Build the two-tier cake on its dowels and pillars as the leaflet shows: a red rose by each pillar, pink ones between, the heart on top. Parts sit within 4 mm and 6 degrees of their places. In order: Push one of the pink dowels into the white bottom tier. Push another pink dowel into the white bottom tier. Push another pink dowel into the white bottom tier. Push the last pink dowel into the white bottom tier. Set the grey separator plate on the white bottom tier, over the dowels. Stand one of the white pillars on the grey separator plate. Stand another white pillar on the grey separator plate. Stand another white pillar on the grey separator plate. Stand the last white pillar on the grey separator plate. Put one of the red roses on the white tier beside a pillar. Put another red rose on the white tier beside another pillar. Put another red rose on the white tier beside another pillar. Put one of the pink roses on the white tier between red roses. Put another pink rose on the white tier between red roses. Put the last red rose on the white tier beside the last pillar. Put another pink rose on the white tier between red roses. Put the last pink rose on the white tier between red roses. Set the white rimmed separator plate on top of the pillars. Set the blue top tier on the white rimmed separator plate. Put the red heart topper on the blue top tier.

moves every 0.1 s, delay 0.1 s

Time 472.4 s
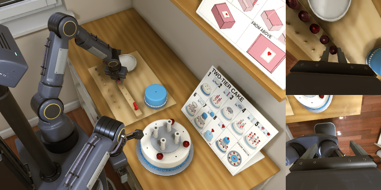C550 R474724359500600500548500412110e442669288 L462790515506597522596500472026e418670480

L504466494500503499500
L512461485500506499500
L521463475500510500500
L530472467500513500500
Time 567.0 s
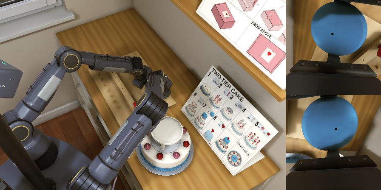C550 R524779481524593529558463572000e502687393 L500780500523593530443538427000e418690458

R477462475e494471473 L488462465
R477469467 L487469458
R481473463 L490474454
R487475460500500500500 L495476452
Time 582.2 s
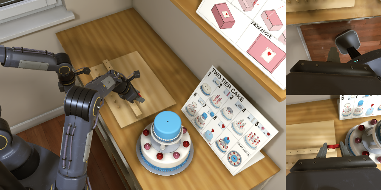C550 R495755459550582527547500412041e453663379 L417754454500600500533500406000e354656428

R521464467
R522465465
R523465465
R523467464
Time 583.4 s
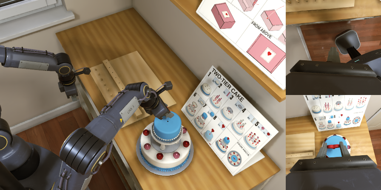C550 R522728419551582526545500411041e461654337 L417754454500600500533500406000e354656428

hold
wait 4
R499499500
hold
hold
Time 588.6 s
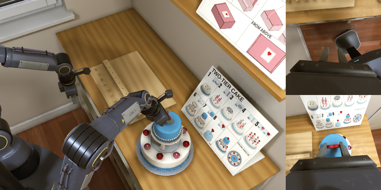C550 R524738419552582526545500410055e462654341 L417754454500600500533500406044e354656428

L500499499500500500536
hold
R499498499
R496494498
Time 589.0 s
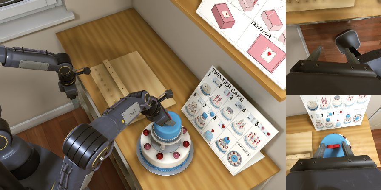C550 R524738419551582526545500410056e462654341 L417754454500600500533500406080e354656428

R493489497
R488483494
R485480491500500500524
R481478486
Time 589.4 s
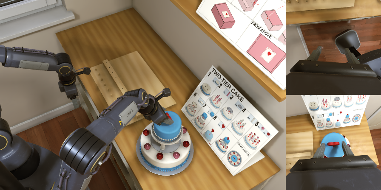C550 R519732417551582526545500411056e460654335 L417754454500600500533500406080e354656428

R479480481
R477485476
R476491473
R476491473
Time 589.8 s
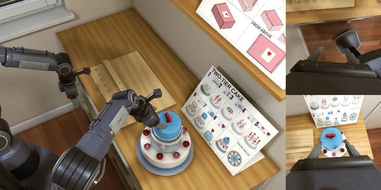C550 R512726409552582526545500411080e458654324 L417754454500600500533500406080e354656428

R478488477
R485489484
R490492491
R495496496499500500500 L499500500
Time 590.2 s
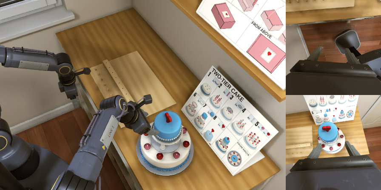C550 R504721400552582526545500411080e457657310 L417754454500600500533500406080e354656428

R497498498
hold
hold
hold
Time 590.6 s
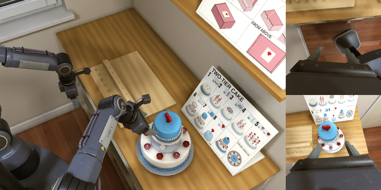C550 R504721400552582526545500411080e457657310 L417754454500600500533500406080e354656428

hold
hold
hold
hold
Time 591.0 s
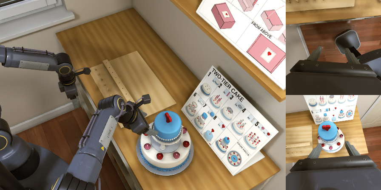C550 R504721400552582526545500411080e457657310 L417754454500600500533500406080e354656428

hold
hold
hold
hold
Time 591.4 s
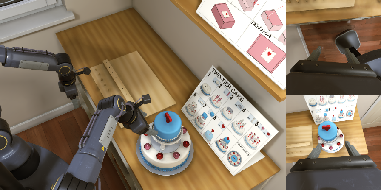C550 R504721400552582526545500411080e457657310 L417754454500600500533500406080e354656428

done
